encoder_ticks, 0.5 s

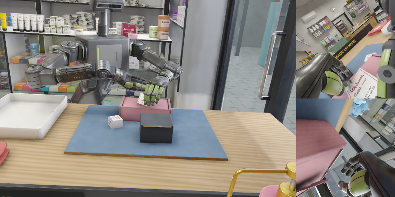R joints 74 47 -70 107 118 -47 -151, 485 -16 976, 62 77 -16, -72 46 -52, 18, tips 15 30 124, 21 63 125, 4 63 125, -12 64 121, -28 66 110. L joints 71 17 -59 74 85 -42 -20, 608 -81 956, 22 -47 -86, -40 76 -52, 5, tips 15 -37 124, 21 -57 126, 4 -58 125, -13 -58 121, -27 -60 109. Torso joints 322. Base. Camera 1417 -691 1357, -75 56 -35, 58 81 6
2887,2584,1257,3269,3390,1517,330,18,15,30,124,21,63,125,4,63,125,-12,64,121,-28,66,110,2853,2240,1378,2894,3016,1567,1816,5,15,-37,124,21,-57,126,4,-58,125,-13,-58,121,-27,-60,109,322,0,0,2048

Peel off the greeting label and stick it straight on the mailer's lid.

2890,2581,1250,3291,3371,1533,359,18,15,30,124,21,63,125,4,63,125,-12,64,122,-28,66,110,2846,2239,1374,2887,3016,1566,1807,29,12,-14,127,21,-57,125,4,-57,125,-13,-58,121,-28,-60,109,321,0,0,2048
